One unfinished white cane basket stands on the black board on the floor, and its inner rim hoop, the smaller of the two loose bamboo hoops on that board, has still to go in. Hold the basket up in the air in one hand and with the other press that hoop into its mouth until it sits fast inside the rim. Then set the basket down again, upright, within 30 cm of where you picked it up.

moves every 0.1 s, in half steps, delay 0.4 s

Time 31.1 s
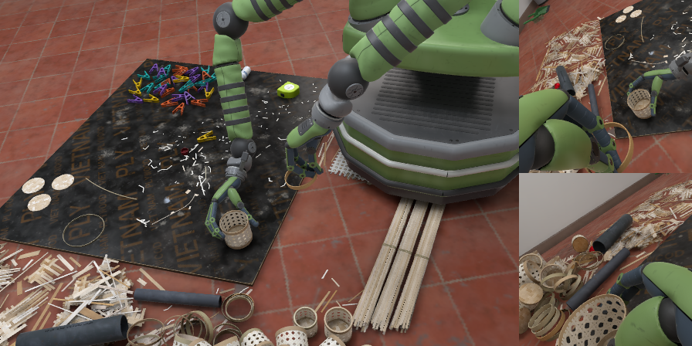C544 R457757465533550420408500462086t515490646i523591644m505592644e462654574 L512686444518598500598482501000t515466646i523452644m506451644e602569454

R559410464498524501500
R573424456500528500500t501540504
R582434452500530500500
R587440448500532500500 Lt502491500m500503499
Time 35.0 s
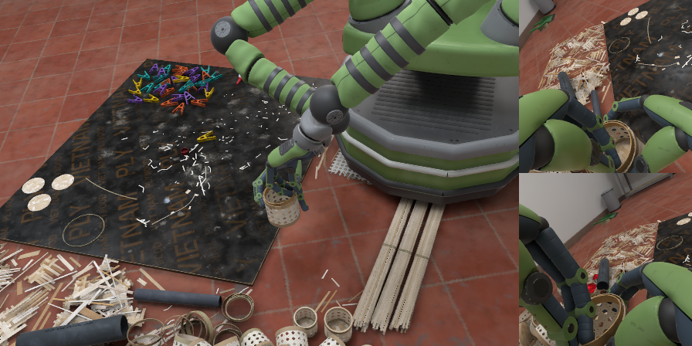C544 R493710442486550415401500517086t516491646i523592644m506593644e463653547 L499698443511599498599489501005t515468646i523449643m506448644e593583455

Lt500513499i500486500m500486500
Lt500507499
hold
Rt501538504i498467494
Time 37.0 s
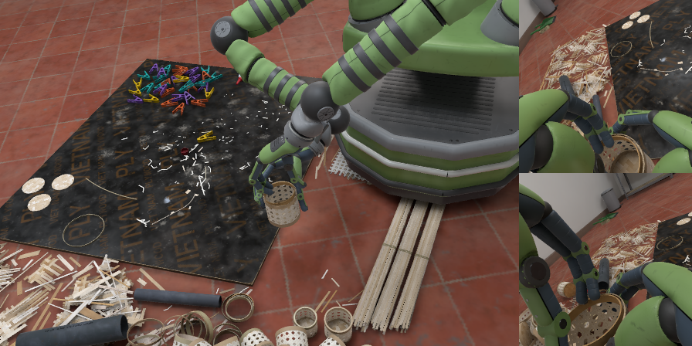C544 R493710442486550415401500517085t516492646i524592644m506593644e463653547 L494696443510599498599490501061t515497645i523422644m506421644e592585456

Rt500537503 L490502502
L490500502
hold
L496498501
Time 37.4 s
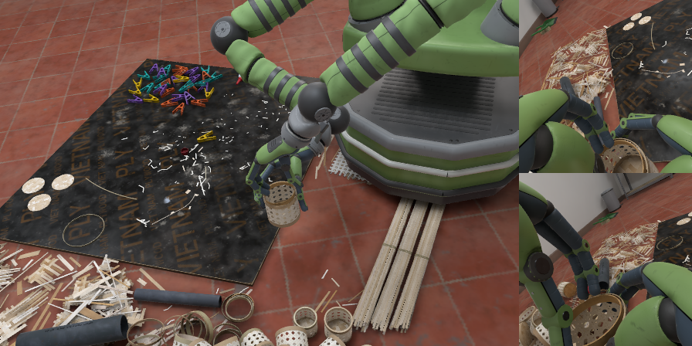C544 R493710442486550415401500517085t516492646i524592644m506593644e463653547 L492696443509600498600491501061t515497645i523422644m506421644e591586456

hold
hold
hold
R501488502509496505500 L503492497509496507500
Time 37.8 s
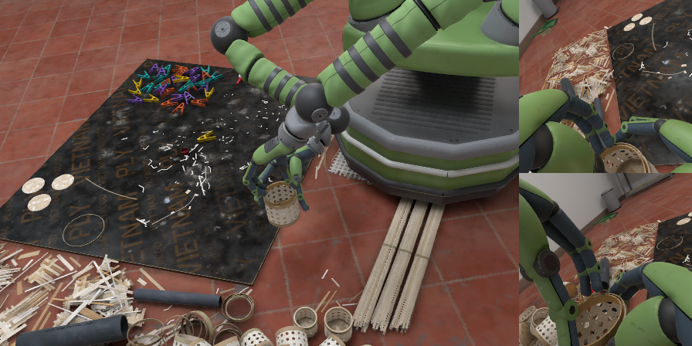C544 R493710442486550415401500517087t514490645i524592644m506593644e463653547 L491696443509600498600491501061t515497645i523422644m506421644e590588457

R500478504519494510500t503539505 L505486491520494512500
R498470505527492513500 L507482486527492515500
R499470507531492513500 L508480488529492514500
R499470507532492515500 L508478488531492513500
R499468507532492515500 L509478490531492513500
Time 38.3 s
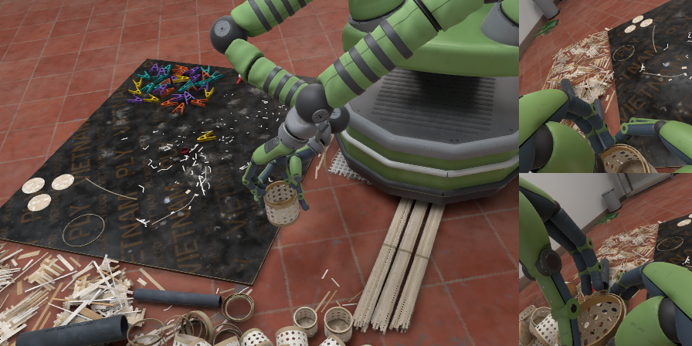C544 R493710442486552416401498515087t514490645i524591644m506593644e463652547 L490696443507600501600493501061t515497645i523422644m506421644e591588456

R498468505534492515500 L509478490534492515500
R498466505534492515500e492450475 L507478491534490515500
R500464504534490515500 L507478491535490516500
R498464505534490515500 L507478491535490516500
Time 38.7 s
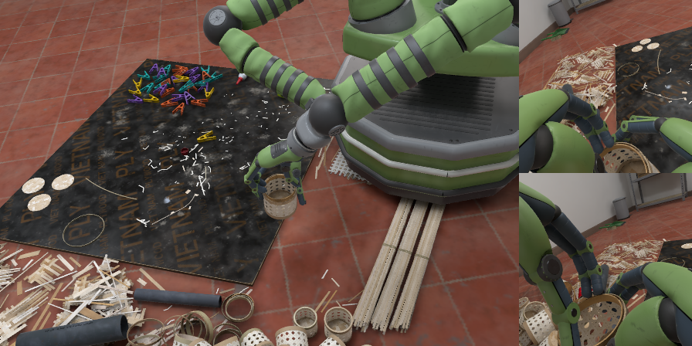C544 R492706444485566426401487509084t515494647i524591644m506593644e460643543 L491693442498598519600501506061t515497645i523422644m506421644e599593446

R498462505536490516500 L509478490537490518500
R498462505539490517500 L509478490539490517500
R500458504539490517500 L509478490539490517500
R499458503539490517500 L510478492540490519500
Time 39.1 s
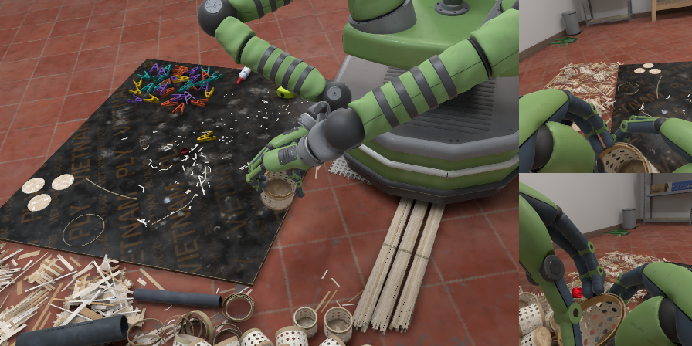C544 R491700446482578440403478500083t515494647i524591644m506593644e459634538 L492689442488592538599508512061t515497645i523422644m506421644e608601437

R499456503540490519500 L510478492540488519500
R499456503542490518500e516424455 L508478493542488518500
R501456502542488518500e526400447 L508478493542490518500
R499456503542488518500e538380440 L509478494542490518500
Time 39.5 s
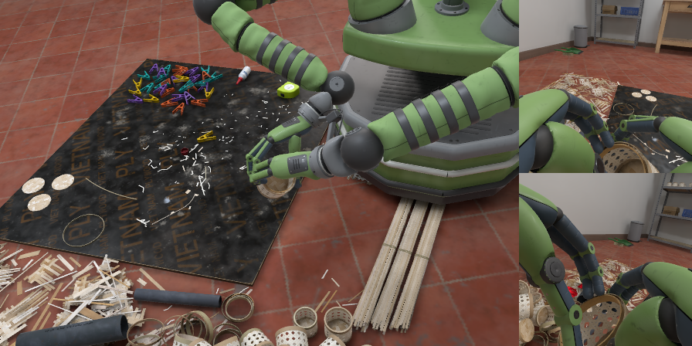C544 R491695448477588459406469488083t515494647i524591644m506593644e459622532 L492684441476579557597514521061t515497645i523422644m506421644e617612432

R500456500542488518500e550374437 L509480496542488520500
R500454500542490518500e558378440 L507478497542488520500
R500456500542490518500e561392448 L508482499542490518500
R499456498540490519500t503535503i497467494m499479496e561406454 L506482500540490519500
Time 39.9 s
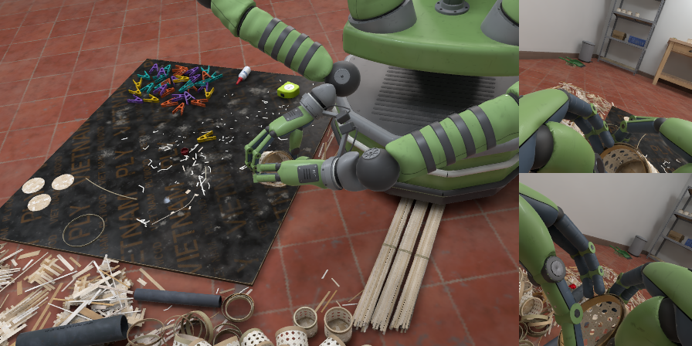C544 R490688449469593480411464473083t515494647i524591644m506593644e462608524 L493679440464559573593518532061t515497645i523422644m506421644e624625429

R499456498539490517500e558420462 L506482500539490517500
R501458497539490517500e549440467 L504482500539488517500
R501458497537490518500e541456473 L504484500539490517500
R503462497536490516500e543462472 L505484502537490518500
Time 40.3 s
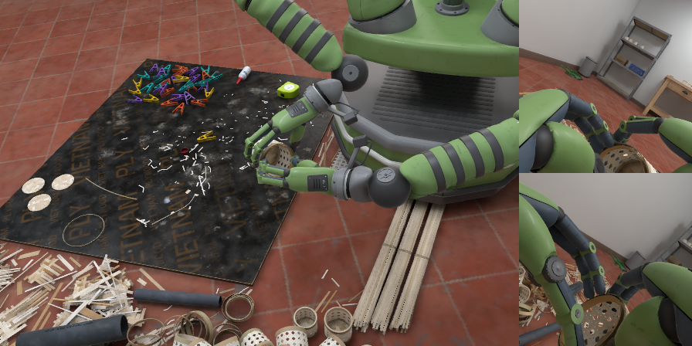C544 R489680450459591501417463458084t515494647i524591644m506593644e471587513 L494675440453534582589519543061t515497645i523422644m506421644e630638430

R502462495535492516500e547456473 L505484502535490516500
R502464495534492515500e545464473 L505484502534490515500e511554523
R502466495534492515500e539474478 L504484505534492515500e509542522
R503466497534492515500t501536504m500480497e539474478 L502484506534492515500e506538519
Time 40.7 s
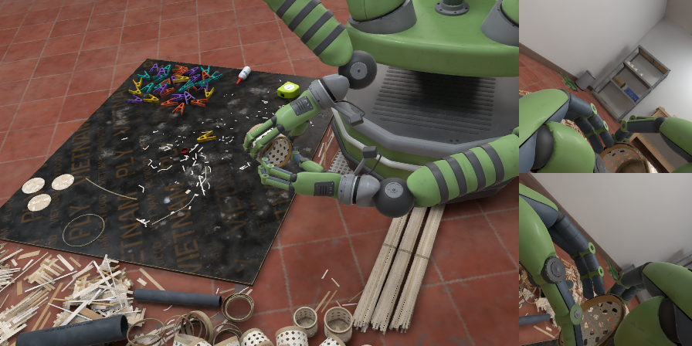C544 R489672451449584519424466444085t516492646i523591644m505592644e481575507 L494671440446509583583516553061t515497645i523422644m506421644e634651433

R503466497531492513500e545470478 L500484506531492513500e504538522
R502468495529492514500e541474479 L500484506531490513500e504536522
R502470495529490514500e536482481 L501486508529492514500e502532521
R502472495529492512500t500534502e534484482 L501486508529492512500e500522515
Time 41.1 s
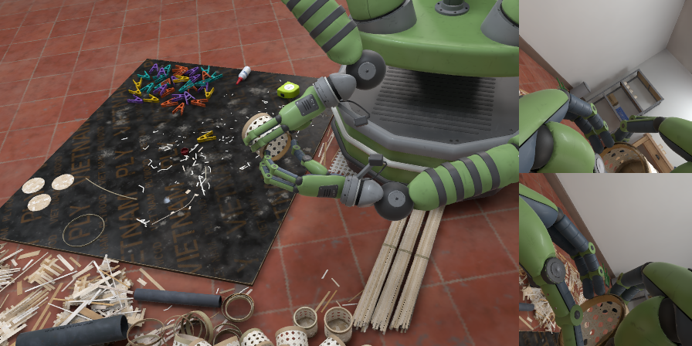C544 R488666451440573533430473434085t516492646i523591644m505592644e489568503 L495667440441486580579512560061t515497645i523422644m506421644e636660437

R503480497e525488488 L500488506519494510500e499512507
R502488499509498505500 L500492504e499504503
Rt501536504m501480496 L500498504503500501500e496500501
L499498503
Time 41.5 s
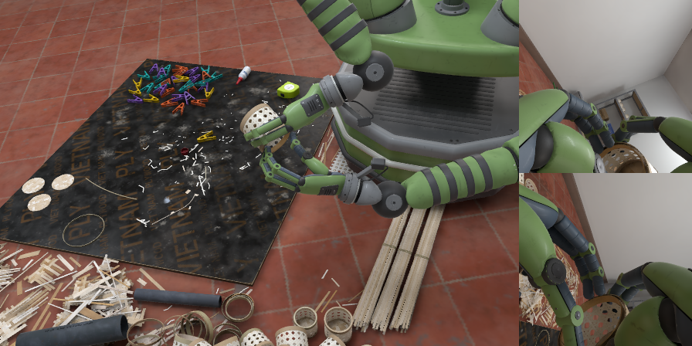C544 R488660450432561542436480426082t516494647i523591644m505592644e496564499 L495663441439467572575507566061t515497645i523422644m506421644e637667440

R502498499
hold
hold
hold
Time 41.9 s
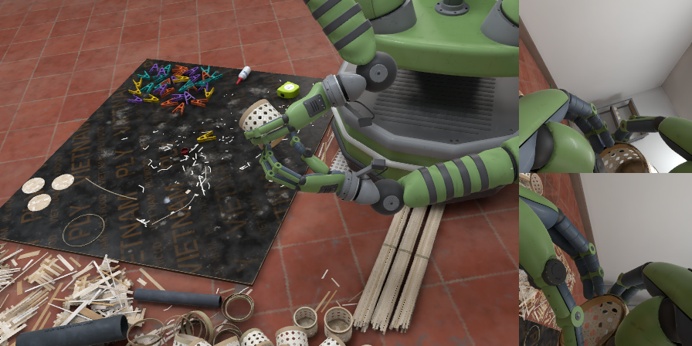C544 R488658450430556545438483424088t514489645i523591644m506592645e499562498 L495662441439461569573504568061t515497645i523422644m506421644e637668441

L501498504m500500499e500496496
L500496506e498492494
L499496507e497490493
L495494509t499500500e493488494
Rt503538505 L495494509m500500501e493488494
L494492511i499500500e491488495
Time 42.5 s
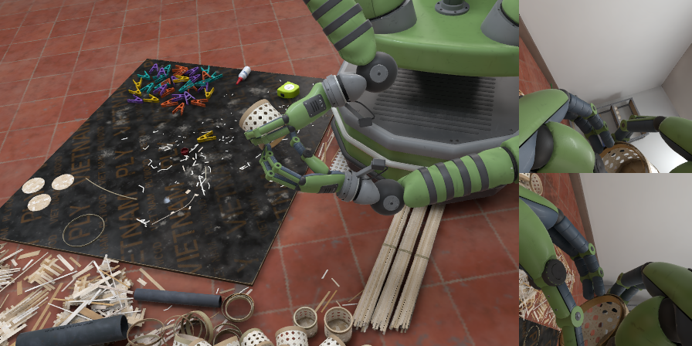C544 R488658450430556545438483424088t514489645i523591644m506593645e499562498 L495662441439461569573504568061t515497645i523422644m506421644e637668441

L494492511e491490495
Le492492497
Lt501499500m500500501
hold
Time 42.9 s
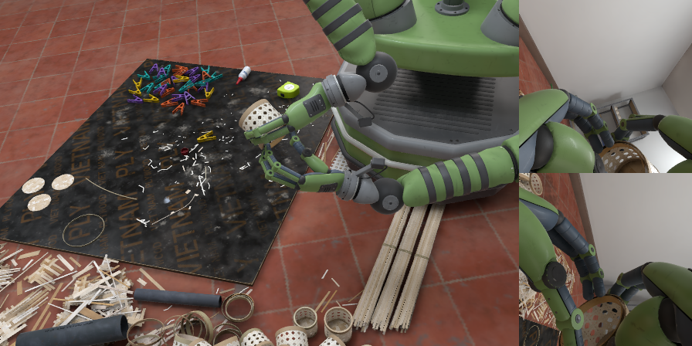C544 R488658450430556545438483424088t514489645i523591644m506593645e499562498 L494662442439461568573504568062t515498645i524421644m506421643e637666440

hold
L498494505m500502501
Rt504538505i498468495m500480496 L501496502t500493501i500504499m500502500e496490495
L504496500e497488493
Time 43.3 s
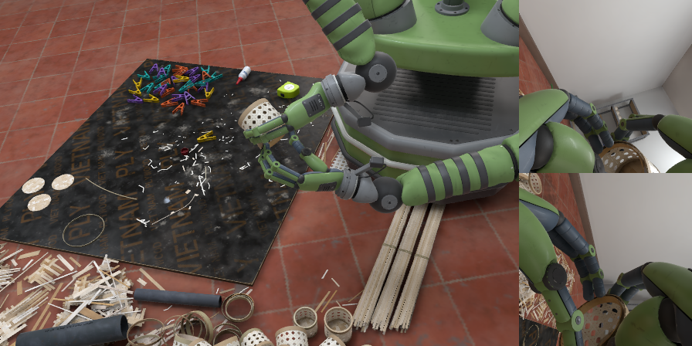C544 R488658451430556545437483424088t514490645i523591644m506593645e499562498 L494661442438461568573504568062t514498645i523421644m506421643e636665439

L506498498i500504500e498484490
Lt501495501i500505500m500502500
Lt501495502
Lt501495501i499506499
hold
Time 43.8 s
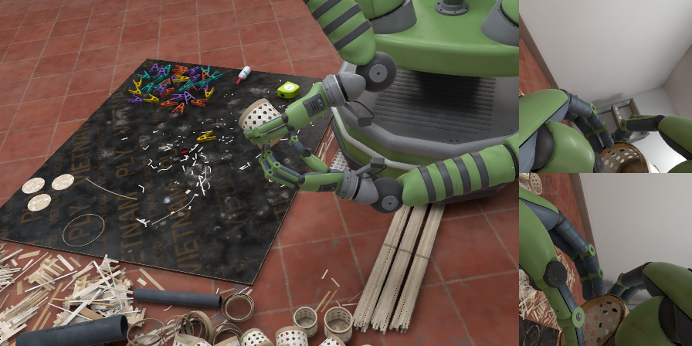C544 R488658451430556545437483424087t514490645i523592644m505593645e499562498 L494662441439461569573504568057t515494646i523422643m506422643e636663438

Lt500502499i500503499
Lt500504500m500499500
L503498501t500505499i500502500
L504498500t500507499i500501500m500498500e500490496
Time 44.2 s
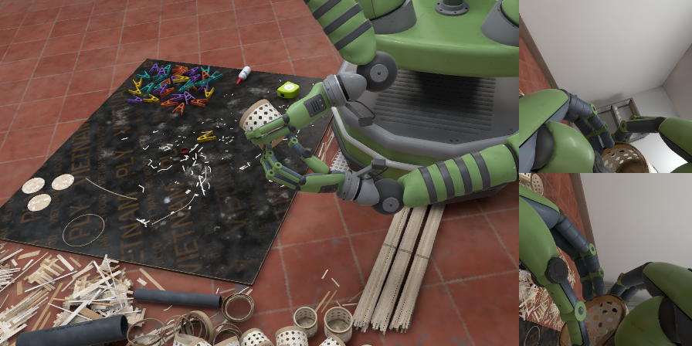C544 R488658450430556544438483423087t515490645i523592644m505593645e499562498 L495662441439461569573504568050t515488647i523423644m506424643e636662438

L504498500t500508498i500499500e500490496
Lt500507499e499492496
Lm500499501
Lt499503499
Lt500500499
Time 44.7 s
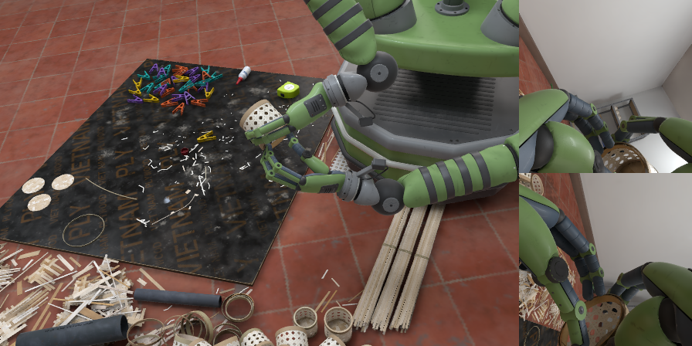C544 R489658450430556544438483423087t515491645i523592644m505593645e499562498 L495662441439461569573504568053t515491647i523422644m506423643e636662437

Lt500499500i499502500
hold
Rt501537504i498467494 Lm501500500
L499498503i500503500
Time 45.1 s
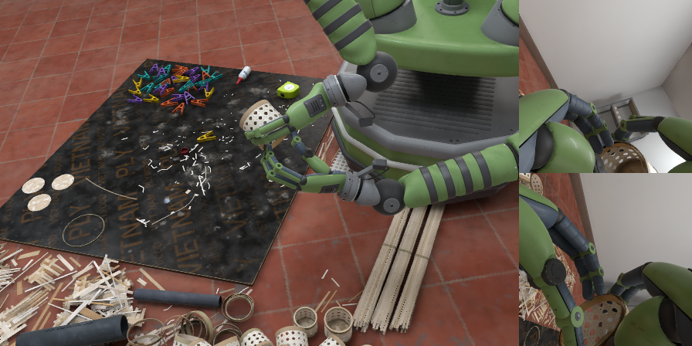C544 R488658450430556544438483424087t516491646i523592644m505593645e499562498 L495662441439461569574504568061t515498645i523420644m506422644e636661437

L496496506e495492498
L495494509i500503500e491488495
L493492509i500503500m499500500e490486496
L492492512m499499500e490488496
L492492512i500503500e488488496
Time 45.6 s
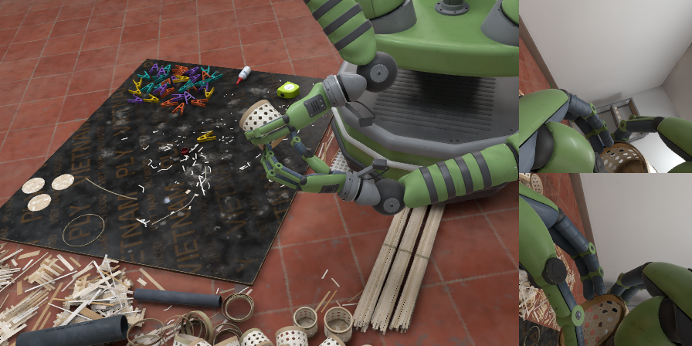C544 R488658450430556544438483424087t516490645i523592644m505593645e499562498 L495662441439461569573504568060t515497645i523421644m507422644e636661437

L491490514e488488496
L491490514e488486498
L491490514
Lm500498501
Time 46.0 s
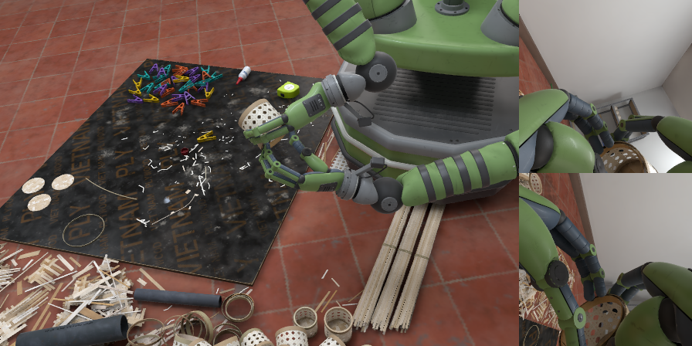C544 R488658451430556545437483424087t514490645i523592644m505593645e499562498 L494661442439461569573504568060t515497645i523421644m506423643e635659436

Lt500498501
Lt500497500i500503499
hold
Lm500497501
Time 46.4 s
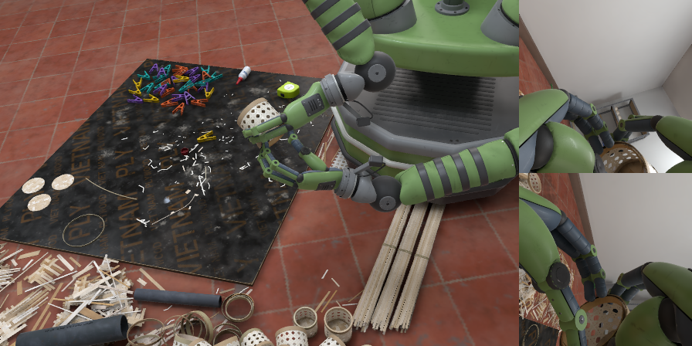C544 R487657451430556545437482424087t513490645i522592644m505593645e499562498 L494661442438461568573504568061t515498645i523422644m506423643e634657435

L493490514t500496501
L491490516i500504500
Rt505538505 L488488520
L487488520m501497501e487492501
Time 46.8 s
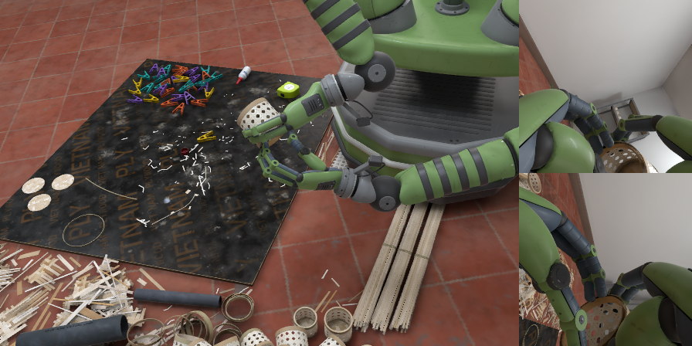C544 R487658451430556545437482424087t513490645i522592644m505593645e499562498 L493661442438461568573504568061t515498645i523421643m506423643e634656435

L485488523e482486498
Rt504540503i499469495m501482496 L485486523t501495501e482486498
Le486492501
Lt501494501m500496502
Li499505500
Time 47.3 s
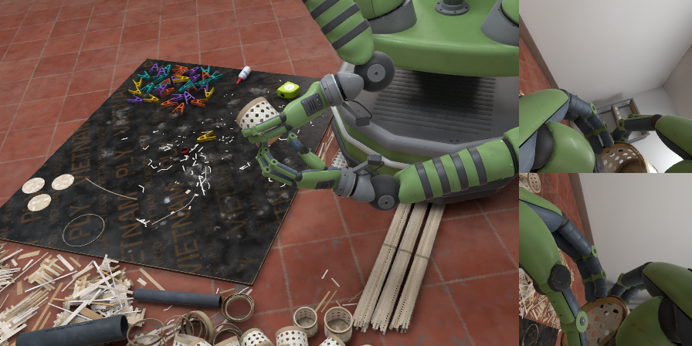C544 R487657451430556545437482424085t512492646i522592644m505593645e499562498 L493661443438461568573504568061t514498645i523421644m506422643e634656435

hold
hold
L489488522
L485486523t500495501i499506500
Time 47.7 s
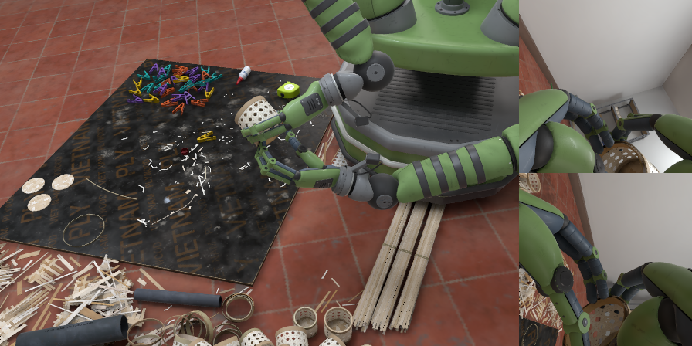C544 R487657451430556545437482424088t508491644i522593644m505594644e499561499 L492660443438461568573504568061t515498645i523421644m506422643e633654435

L484484526i499507500
L483484528
L485486523t501495501i500507499m500497501
L485486523
hold
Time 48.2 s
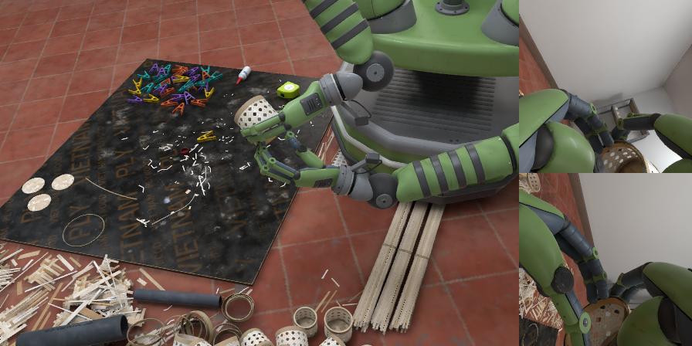C544 R487657451430556545437482424087t508492644i523593644m505594644e499561499 L492660444438461568573504568061t515497645i523421644m506421644e633654435

hold
L489488522t502494501i500507499
hold
hold
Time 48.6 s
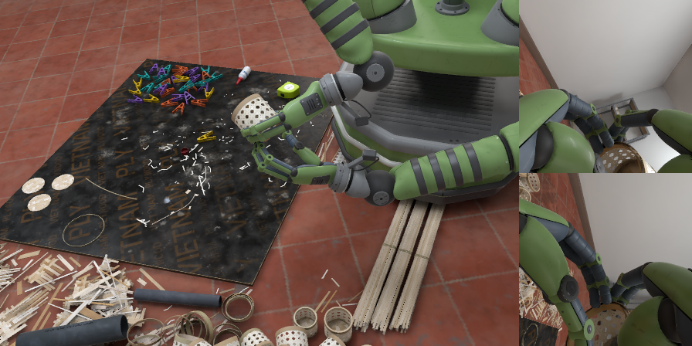C544 R487657452430555545437482425087t507492644i522593644m505594644e499561499 L491659445438461568573504568061t514497645i523421644m506422644e632654435

L494490517
L498492512
L501494508i500508499
L502496506
L504496505
Rt506540505 L507498501
L508498499
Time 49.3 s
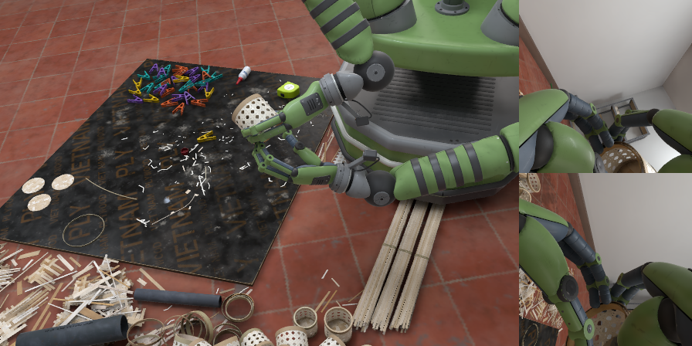C544 R487657451430556545437482424087t507492644i523593644m505594644e499561498 L491659445438461568573504568060t515497645i523421644m506422644e632654435

L507500497
L506500498i499509498m500497500
Lt501499500
hold
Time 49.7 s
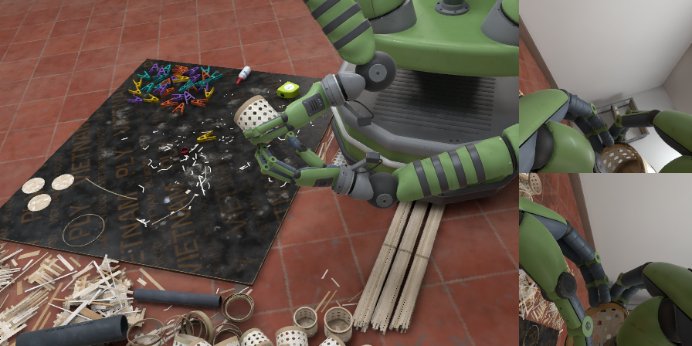C544 R488658451430556545438483424086t509493645i523593644m506594644e499562498 L493660444439461569573504568059t515495646i524421644m506421644e633654435

Rt503538503m500481497 Lt500501500
L501496504t499502500
R500498500499500498500 Lt499504500
R501498497492500490500 L504492500491500493500t499504500i499507499m500496501
R503498497483500483500 L509488496483500485500t499504499
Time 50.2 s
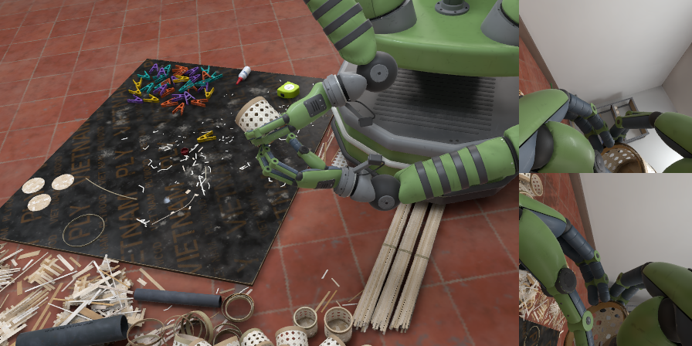C544 R488658450430556544438483424085t510494646i524593644m506594644e499562498 L493660443439461569573504568056t516492646i524422644m506421643e633654434

R506498493476500477500 L512484493476500477500
R508500493474500474500 L514486492474500474500
R510500492471500471500 L513486490471502471500i499506499
R510500492470500469500 L515486490469502471500
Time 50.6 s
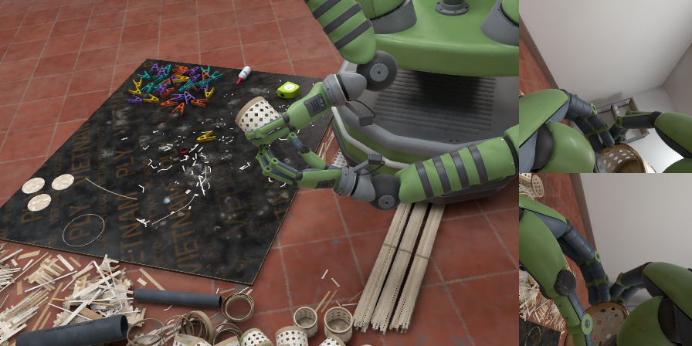C544 R489658450431558544438483424086t509492645i524593644m506594644e499561498 L493660443438462569573504568060t515496646i523422644m506421643e634653434

R512500491468500468500 L515484490468502469500i498505499
R511500489468500468500e468484554 L516484491468500468500m500497501
R512500491468500468500 L514482492468500468500
R509500490468500468500 L513484490468502468500i499505499
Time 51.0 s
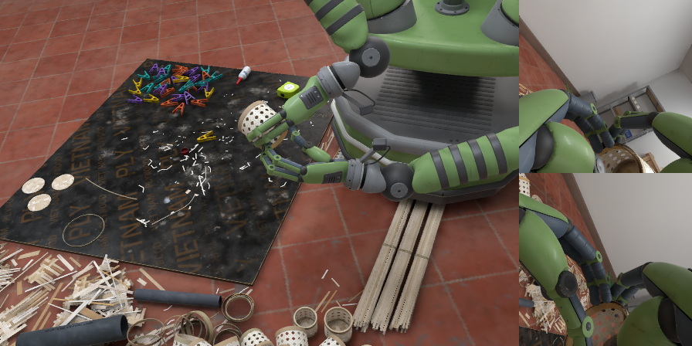C544 R490659449440573534435481426087t509492645i524593644m506594644e495558505 L495659441434482573574503568062t515498645i523422644m506420644e640642428

R510500492468500469500 L513484490470502469500i499505499m500498501
R510500492471500471500 L512484491471502471500
R510502492472500472500 L512486493473500474500i500504499
R508502493475500475500 L510486494475500475500m500499501
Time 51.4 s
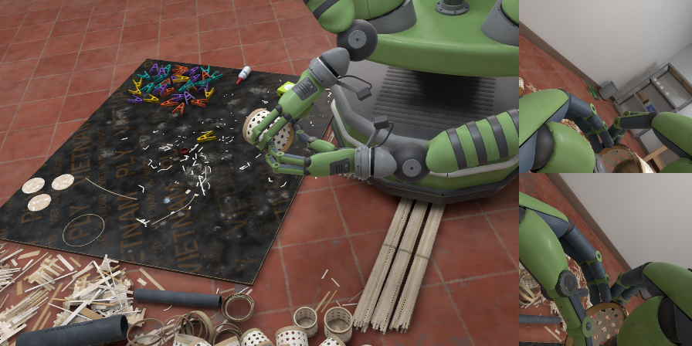C544 R493661446456588519431481430087t509492645i524593644m506594644e490554514 L498658439433509574574501567062t515498645i523422644m506420644e643625423

R507502495483500483500 L507488495i501498500
L503492497493500492500i501496501m500502499
L502498499497500497500
R501498502499500498500
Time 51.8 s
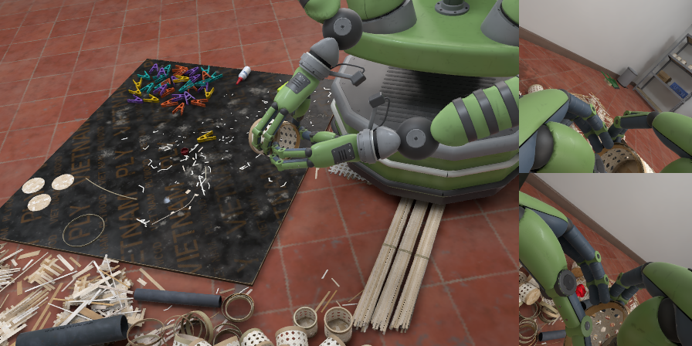C544 R495662444473596502428481433086t509492645i524593644m506594644e486552522 L500657437438534570575500566062t515498645i522425643m506418644e642604423

R501498502 Li500499500m500501500
hold
L504498499t500503500i500496500m500498500
R499504498496498495500e488508509 L515494490t500508499i500491500m500492500
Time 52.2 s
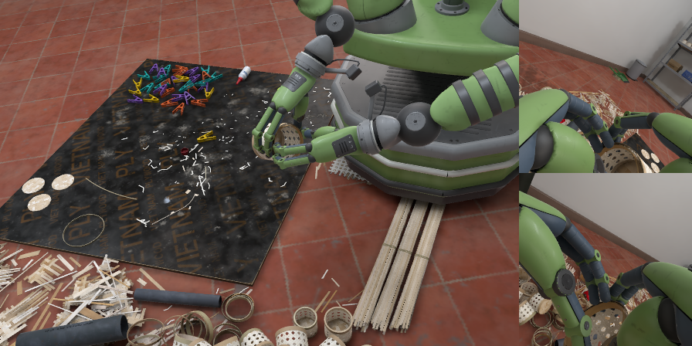C544 R496662443480598495427482435086t509492645i524593644m506594644e485552525 L501657436440543568574499567062t515498645i523422644m506420644e640595425

R499508496493496488500e481512518 L529488480t500513498i500487500m500486500
R496512495491496482500 L542482470t500514500i500484500m500484500
R497510493490496480500 L552478464t501514500i500483500m500483500
R499510492488496481500 L562476460t500515497i500487500m500487500
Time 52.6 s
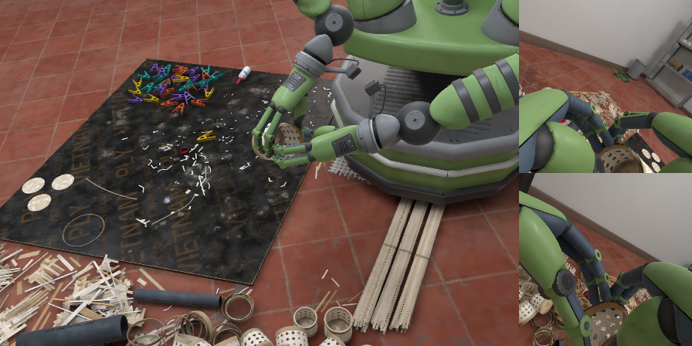C544 R497662443481598495426482435086t509492645i524593644m506594644e485552526 L501656436440544567575499567064t515499645i523420644m506420644e640595425

R500510489487496479500 L565476459503500501500t500510497
R502512488487494479500 L567480458510498503500
R502512488489494477500t503539505 L566486461516494502500e549482500
R504512488489494477500 L558496468522490502500e546498497
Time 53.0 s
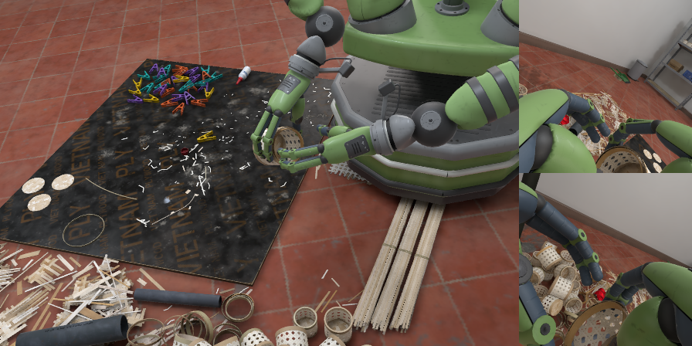C544 R497664441490599490426486434086t509492645i524593644m506594644e481553529 L507654432440544567574499567099t515514645i523400644m506401644e645591425

R506510487487494477500 L547502477525488503500e543512494
R507510484486494475500i497467494m500480497 L539508484526488505500
R509510484486494475500 L535510486526488505500
R510510483485494474500 L534510489527488504500
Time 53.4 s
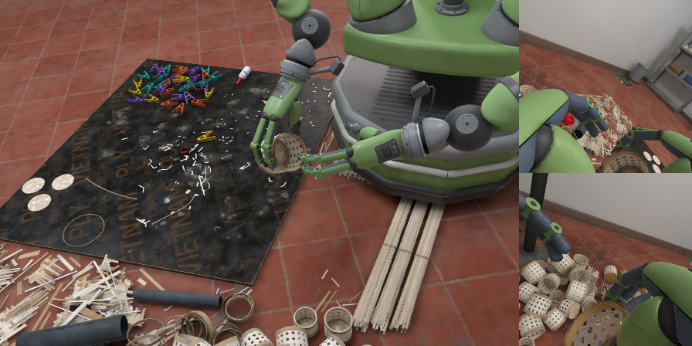C544 R497667439503598483427490432085t509494646i524593644m506594644e478555533 L519651424439540568573497568115t515524642i523394644m506394644e654586425

R512508480485494474500e465546520 L532510489527488504500
R513508480484494472500 L530510490527488504500
R515506479484494472500 L533512491526488505500
R520506479484494470500 L532510489526488505500
